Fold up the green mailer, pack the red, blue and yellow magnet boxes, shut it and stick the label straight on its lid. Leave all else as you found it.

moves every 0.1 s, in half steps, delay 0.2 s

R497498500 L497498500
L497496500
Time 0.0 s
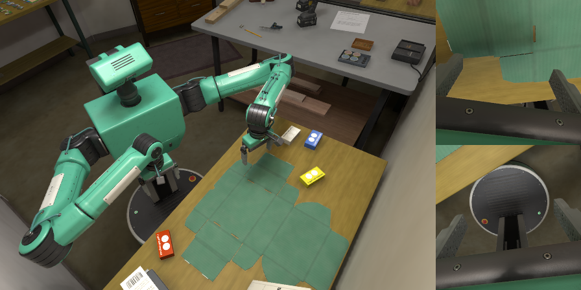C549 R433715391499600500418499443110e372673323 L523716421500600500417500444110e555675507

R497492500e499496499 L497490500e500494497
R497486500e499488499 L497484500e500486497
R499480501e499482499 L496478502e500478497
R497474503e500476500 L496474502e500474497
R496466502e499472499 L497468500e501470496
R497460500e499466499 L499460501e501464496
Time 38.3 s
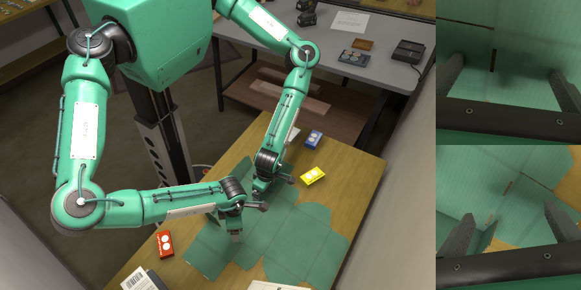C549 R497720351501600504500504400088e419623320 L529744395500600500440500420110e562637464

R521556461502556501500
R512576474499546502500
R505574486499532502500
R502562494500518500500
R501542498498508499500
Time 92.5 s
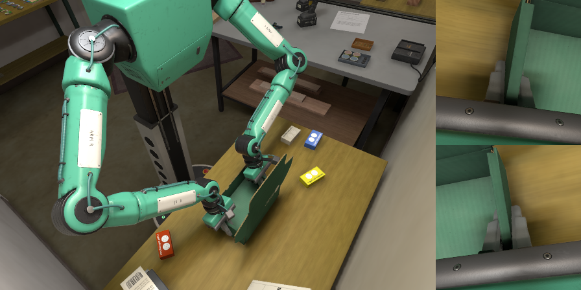C549 R493738355533591475439500421009e413635325 L531741400532591475439500421009e559657487

hold
R500516497498502499506
R500532497
R500538497499502502506
R500546497
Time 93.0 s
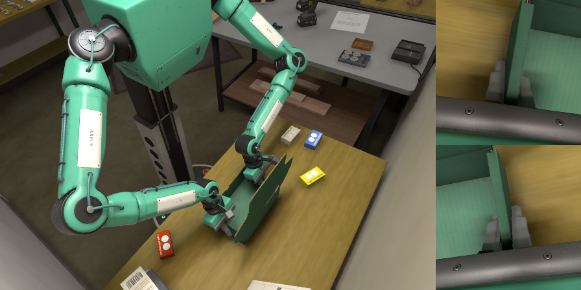C549 R493739355534590474439500421009e413635325 L531741400533591475439500421009e559657486

R498542499
R500540497
R500540497
R501538496497502498506
hold
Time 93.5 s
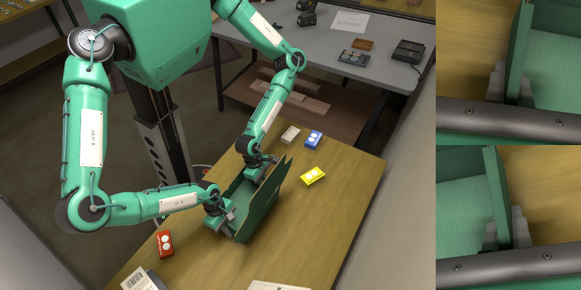C549 R493742355532591475439500421010e414637326 L531741400533591475439500421009e559657486

hold
hold
hold
hold
hold
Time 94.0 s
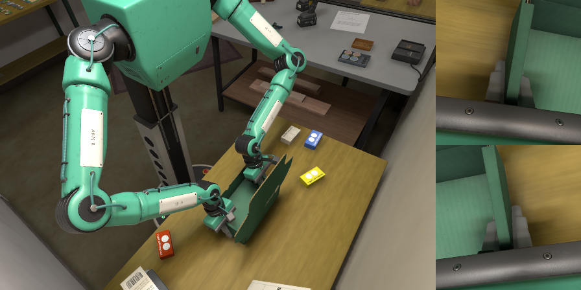C549 R493742355532591476439500421010e414637326 L531741400533591475439500421009e559657486

R502514494497500498510e503506502 L506506499497500498510
R503496492e501496498 L508496496497500498511
hold
R500504500 L502504501
R496514505 L498514506
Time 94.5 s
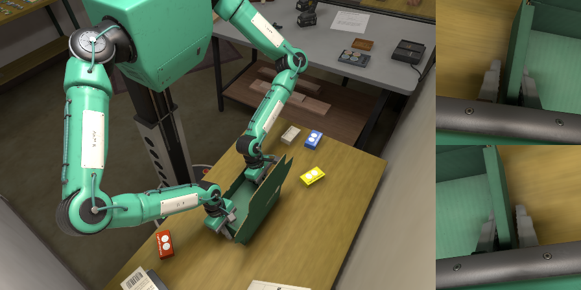C549 R494742354532592476439500421020e415636325 L532741400533591475440500420020e559657486

R495526504 L498526506
R495532504 L498532506
R493538502 L498538506
R494540501 L500540507
R496542499 L501542506
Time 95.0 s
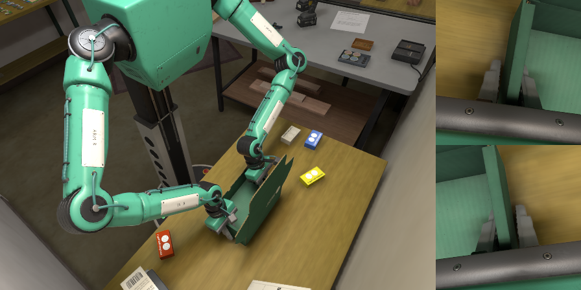C549 R494742354532592476439500421020e415636326 L532742399532592475439499420020e559657486

hold
R497536498 L504536505
R497522498 L504522505e494508501
R497506498490500493515 L504506505495500489514e502502501
R493488500 L500488507
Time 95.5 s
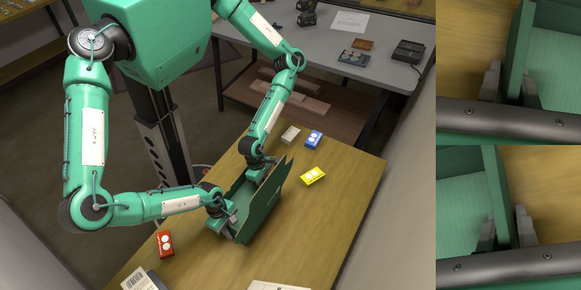C549 R494743354530593478439501421020e416636326 L532742399529593476439499421020e559657486

R491476506e484494498 L496476509
R491478509e491492499 L493478510
L495488506
R498498503 L498498503
hold
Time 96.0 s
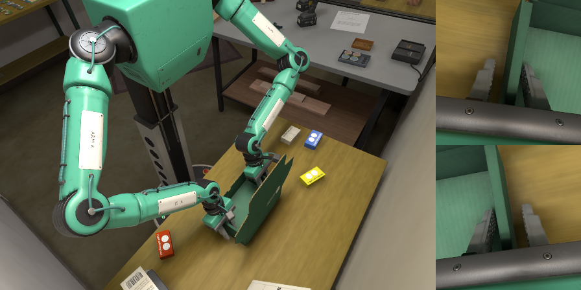C549 R493739355533591475439500421035e413635325 L531738400533591475439500421034e561656487

hold
hold
hold
hold
hold
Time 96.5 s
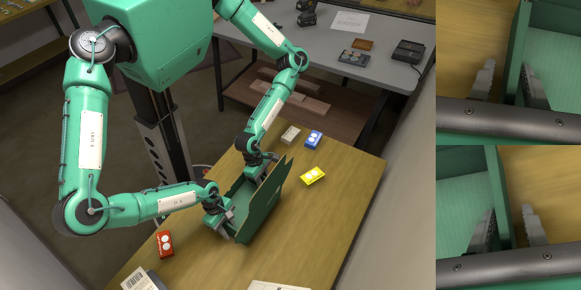C549 R493739355533591474439500421035e413635325 L531738400533591474439500421034e560656487

R498482503 L498480503
R496462505502500501503 L496456505503500502504
R493444507507500510500 L493440507509502511500e524470498
R489434509515502521510 L489432512516502522513e530460497
R483432507523504526500 L494434518523508526500e531456498
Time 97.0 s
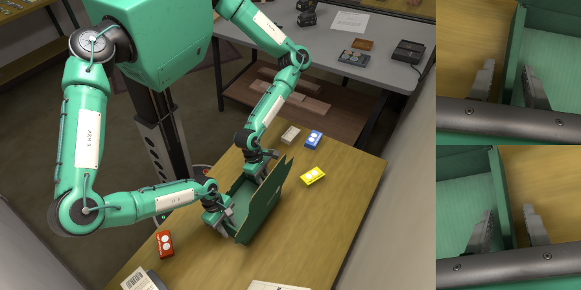C549 R492733355532592475439500421038e411633324 L530732401532592476439500421038e562654487

R473440503526508532526 L497442525526520529522
R450458494528520530500 L503462540526538526500
R425478485524530525510e461466492 L518480553523552519509
R409496489515530516500 L539494563516556512500
R405508495507528507500 L558502570509554509500
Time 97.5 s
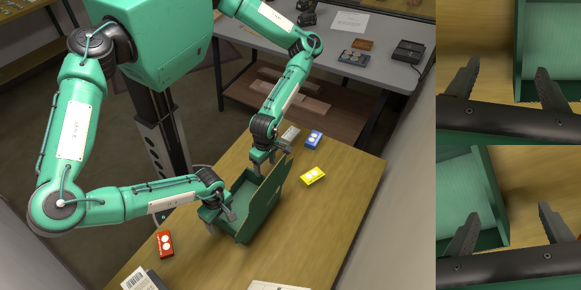C549 R485719355508599493433500426074e409619319 L530718406508599492427501432070e570643489

R404516499503526502500 L571508572505548504500e531462567
R406518501502526501500 L575510570502542501500e527460564
R406518501500526500500 L576512565500540500500
R404518499500524500500 L578512566500540500500
R404518499500524500500 L578510566500540500500
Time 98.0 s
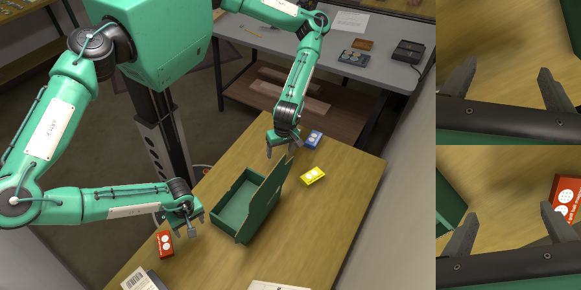C549 R460721352500600500415500447078e389615320 L546719424500600500403500474077e579632505

R410516501499524502500 L576510565498540499500
R427512501499518502500 L576512565498540499500e507470555
R450508501500512500500 L578512566500538500500
R476504502 L577510564500538500500
L576512565500540497500
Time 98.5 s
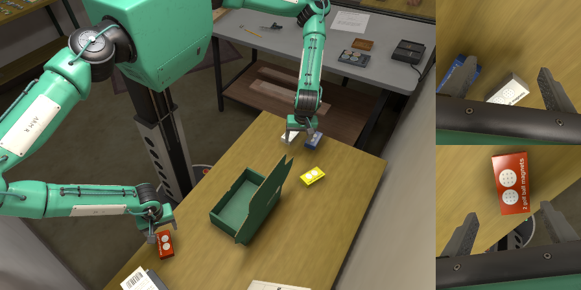C549 R434726352500600500405500467078e370610326 L569722444500600500401500516077e582624523

L576512565500540497500
L573510563500538500500e498480533
L558506550500530500500
L539504535500520500500
L519502519500512500500
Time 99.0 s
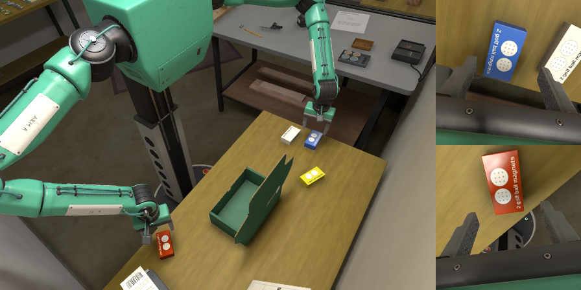C549 R432726352500600500405500469078e368609327 L590725461500600500413500550077e582618537

hold
hold
hold
hold
hold
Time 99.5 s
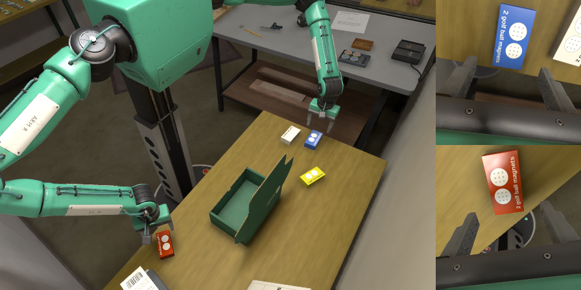C549 R432726352500600500405500469078e368609327 L594726464499600500418500557077e582617539

L496498502
hold
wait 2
L495510496
L489524492500500500496
L483540485
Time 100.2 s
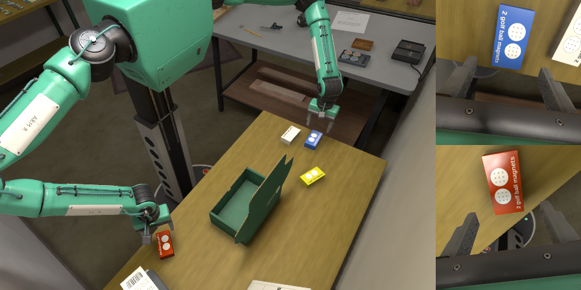C549 R432726352500600500405500469078e368609327 L594726464500600500417500556077e581617539

L483552480498502499496
L487552488
L494544498500500500496
R499498502 L499532502
L499520502500500500496e500508483
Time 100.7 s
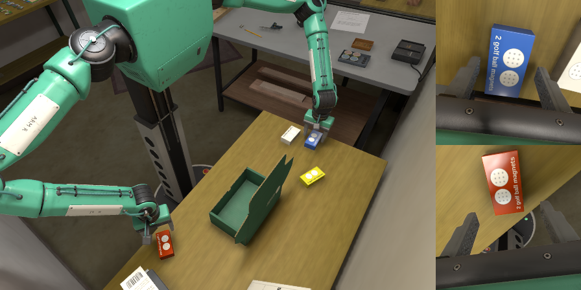C549 R432726352500600500405500469078e368609327 L590739460500600500418500557065e581624533

L499508502
hold
hold
L499498502498500499496
hold
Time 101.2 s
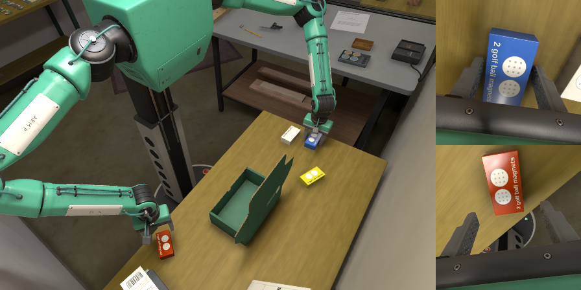C549 R432726352500600500405500469078e368609327 L590743460499600500418500557061e581627530

L499498502500500500496
hold
L499498502500500500496
hold
L499500502500500500496
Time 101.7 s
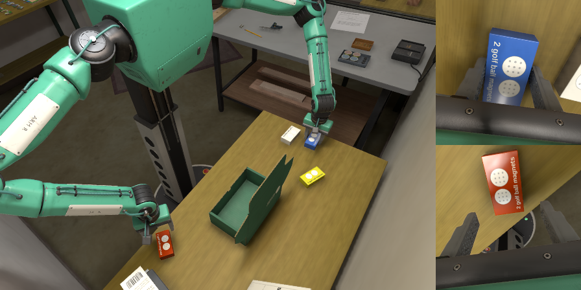C549 R432726352500600500405500469078e368609327 L590743460500600500418500557049e581627530

hold
L499500502500500500496
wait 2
L499476502
L497452500
L489428495500494500500
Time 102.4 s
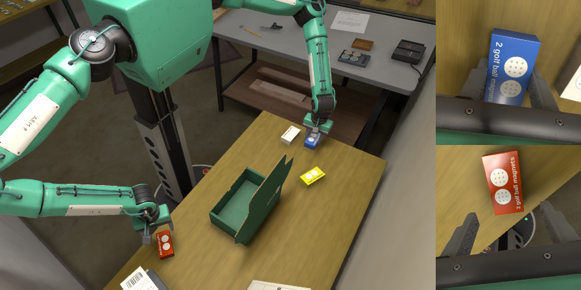C549 R432726352500600500405500469078e368609327 L590743460500600500418500557047e581627530

L473418483500486500500
L450436464500474500500
L431464445502464501500e507502463
L420480437502460501500e504516446
L418484436500458500500e501520444
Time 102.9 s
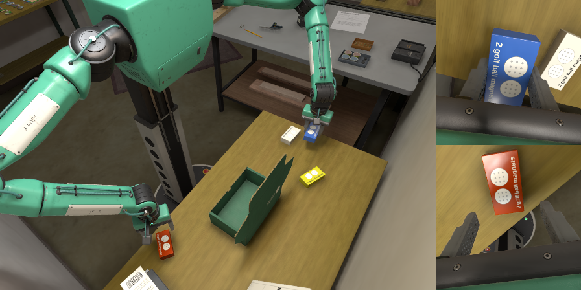C549 R432726352500600500405500469078e368609327 L584726456500600499412500547047e582620534

L420486437500456500500
L420488440500456500500
L418486440499456502500
L419486438499456502500e489530433
L420486437502456501500e487530426
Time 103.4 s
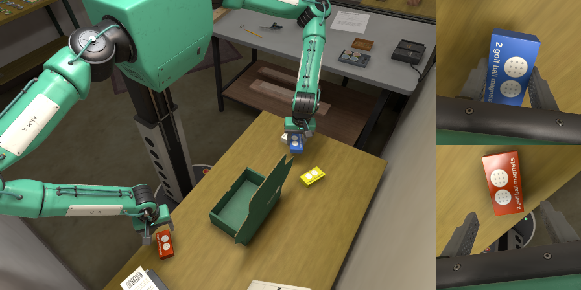C549 R432726352500600500405500469078e368609327 L562722438500600500400500508047e582626519

L420486437500458500500e481532424
L420488437500458500500e475534425
L423488436500458500500e471534424
L425492433500460500500e466532421
L430494427499464502500
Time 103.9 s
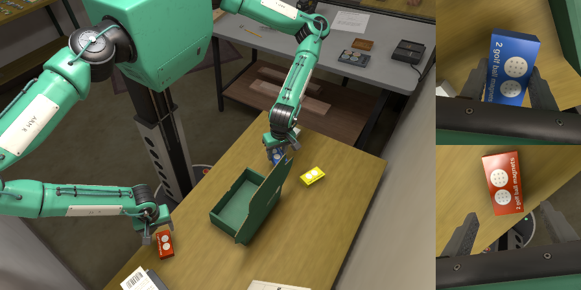C549 R432726352500600500405500469078e368609327 L540718419500600500405500467047e577635499

L435500423499470502500
L440502419500474500500
L443504419498476499500e445522416
L444504417498476499500e442516416
L444506417498476499500e437514420
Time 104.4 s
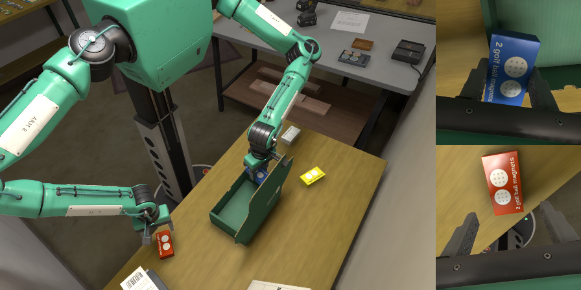C549 R432726352500600500405500469078e368609327 L521718398500600501421500439047e566643477

L446506421497476500500e434512425
L455502435499482502500
L470500456500488500500
L485500479498492499500
hold
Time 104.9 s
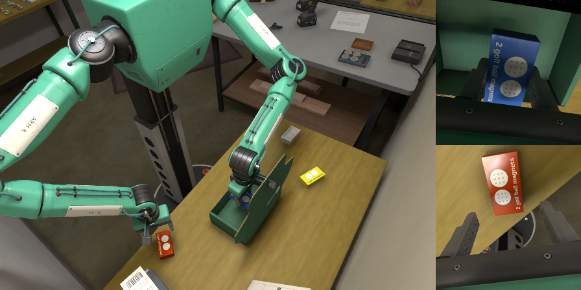C549 R432726351500600500405500469078e368609327 L506720375500600500436500423047e549647456

hold
hold
hold
hold
hold
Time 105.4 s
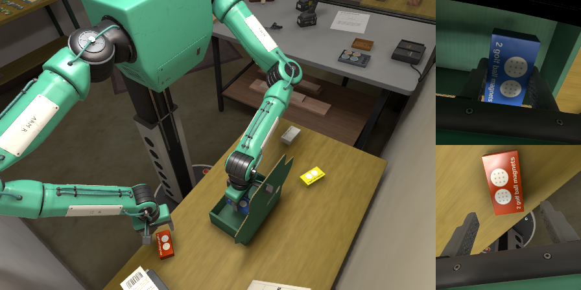C549 R432726352500600500405500469078e368609327 L505720372500600500439500421047e546647454

L502498504
hold
hold
hold
L499512502
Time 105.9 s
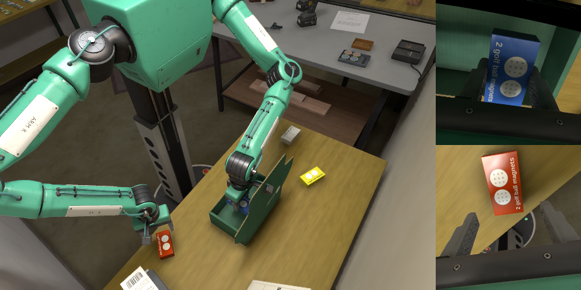C549 R432726352500600500405500469078e368609327 L505720372500600500439500421047e546647454

L499530502
L498554503
L500572503
L500570503e471522496
L500558503e475516494
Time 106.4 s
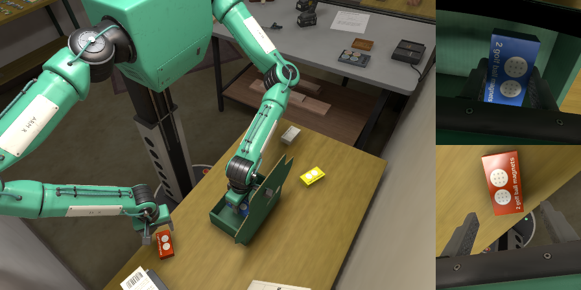C549 R432726352500600500405500469078e368609327 L505727372500600500439500421047e543650454

L499538504
L499522504
hold
L500500503500500500510
L500498503500500500508
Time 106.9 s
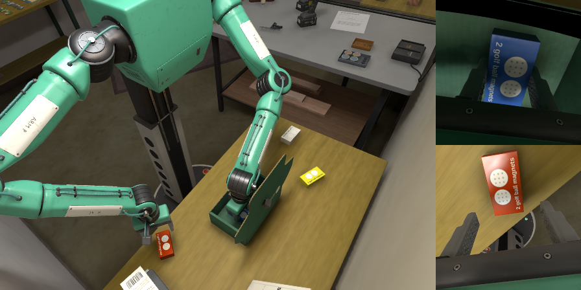C549 R432726352500600500405500469078e368609326 L505742372500600500439500421047e538655454

L499498502
hold
hold
hold
L500476503
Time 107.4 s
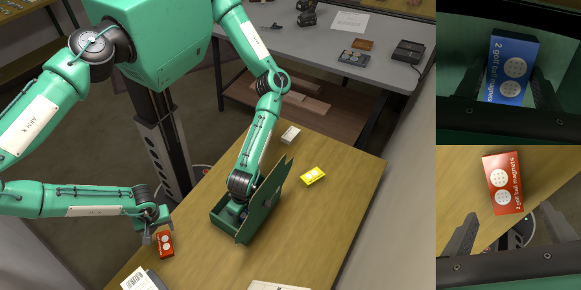C549 R432726352500600500405500469078e368609326 L505742372500600500439500421056e537655454

L500452503500500500503
L502428507
L506412512500500500505e542466503
L514412525500506500500e551462512
L525426540500512500504
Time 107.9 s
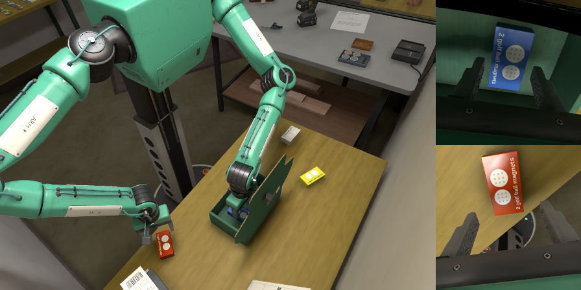C549 R432726352500600500405500469078e368609326 L505730373500600500439500421064e542652454

L539456563500520500500
L551484579500528500504
L555498587502530501500e560484571
L555498587502530501503e557478571
L554496586500532500500e553476573
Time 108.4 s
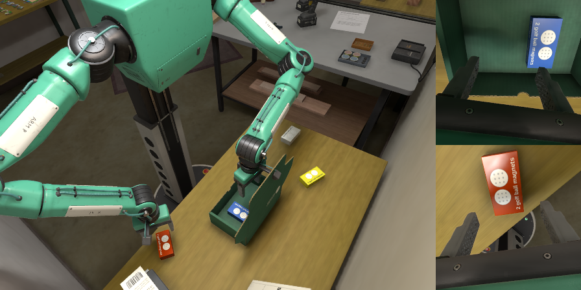C549 R432726352500600500405500469078e368609327 L515717388500600499426500433072e558645466

L552498585500534500503e546478576
L556498583500538500500e544472576
L562498582500542500500e542466575
L565498577500548500500e537462574
L567500574500556500500
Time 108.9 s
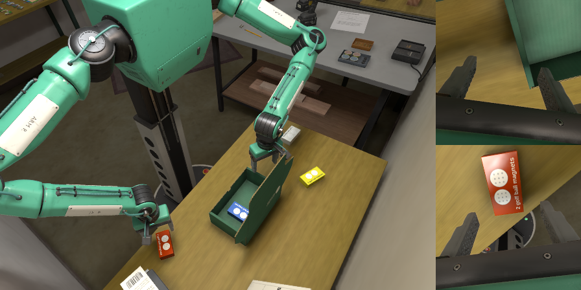C549 R432726352500600500405500469078e368609327 L531716411500600499408500462078e573638488

L573502563500562500500
L578504549501564498500
L582510527501566498500
L585514502500566500500e510470503
L582518478500564500500e505480479
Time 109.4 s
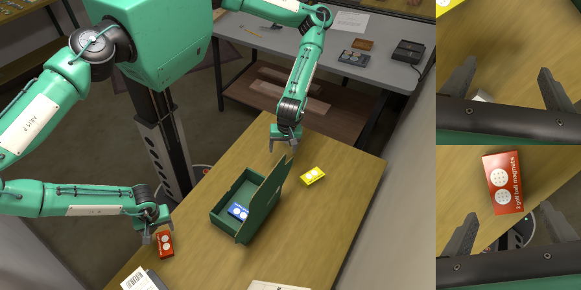C549 R432726352500600500405500469078e368609327 L551717427500600500402500518078e581628507

L584520460498564499500e499490460
L580522452498562499500
L576520449498556499500
L559516459498544499500
L540512472498532499500
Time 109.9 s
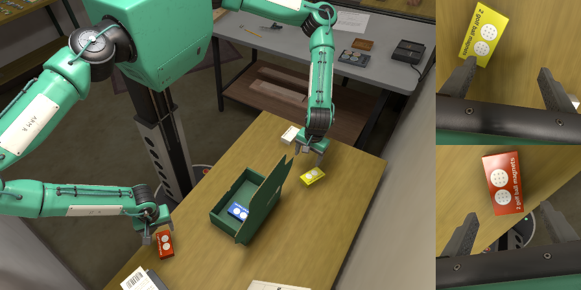C549 R432726352500600500405500469078e368609327 L574723418499600500429500570078e582623501

L519504487498518499500
L506500499
hold
hold
R502510497500502500500
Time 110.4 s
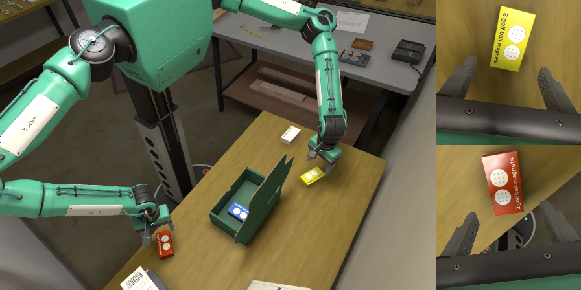C549 R432726352500600500405500469078e368609327 L582726413500600500445500583078e580625494

R505524489500502500496
R507540483498502499500
R509550481498502499496
R505550489e537526490
R502544497500500500496
